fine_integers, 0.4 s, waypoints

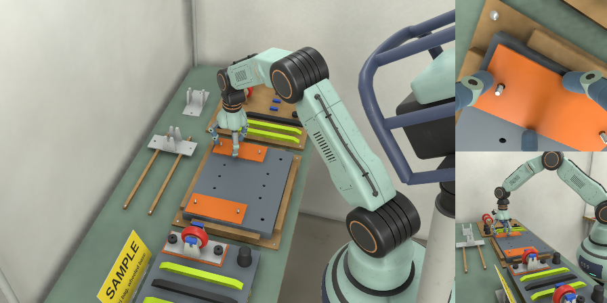R 327 -458 46, 1 0 -100, -97 24 -1, 75, tips 0 -48 147, 38 20 147, -40 21 147. Base. Camera 271 689 1074, 4 -73 -68, -100 -7 1
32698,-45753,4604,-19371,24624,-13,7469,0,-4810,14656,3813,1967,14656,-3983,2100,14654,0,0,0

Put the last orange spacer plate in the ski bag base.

32697,-45753,4404,-19372,24626,-9,7088,0,-4845,14653,3613,2067,14656,-3683,2100,14654,45,41,1
